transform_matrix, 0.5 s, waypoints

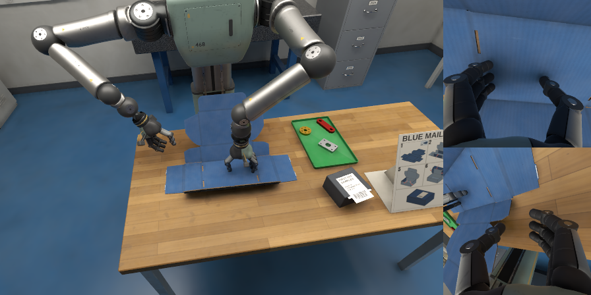R 267 -252 109, 5 46 -89, -32 -83 -45, 41, tips 0 -30 145, 23 29 146, 0 29 147, -23 29 147. L 387 50 20, 1 1 -100, -4 -100 -1, 80, tips 0 49 145, 23 -48 146, 0 -48 146, -23 -48 147. Base. Camera 1056 -104 869, -69 8 -72, 16 99 -4
right matrix: 0.946 -0.321 0.052 0.267 -0.308 -0.833 0.460 -0.252 -0.105 -0.451 -0.886 0.109; gripper: 0.041; thumb: 0.000 -0.030 0.145; index: 0.023 0.029 0.146; middle: 0.000 0.029 0.147; ring: -0.023 0.029 0.147
left matrix: 0.999 -0.043 0.007 0.387 -0.044 -0.999 0.012 0.050 0.006 -0.012 -1.000 0.020; gripper: 0.080; thumb: 0.000 0.049 0.145; index: 0.023 -0.048 0.146; middle: 0.000 -0.048 0.146; ring: -0.023 -0.048 0.147
base: 0.000 0.000 0.000

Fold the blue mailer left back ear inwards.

right matrix: 0.995 -0.098 0.034 0.231 -0.103 -0.953 0.285 -0.235 0.004 -0.287 -0.958 0.052; gripper: 0.044; thumb: 0.000 -0.031 0.145; index: 0.023 0.030 0.146; middle: 0.000 0.030 0.147; ring: -0.023 0.030 0.147
left matrix: 0.999 -0.041 0.009 0.386 -0.041 -0.999 0.035 0.050 0.007 -0.036 -0.999 0.007; gripper: 0.091; thumb: 0.000 0.059 0.145; index: 0.023 -0.049 0.146; ring: -0.023 -0.049 0.147
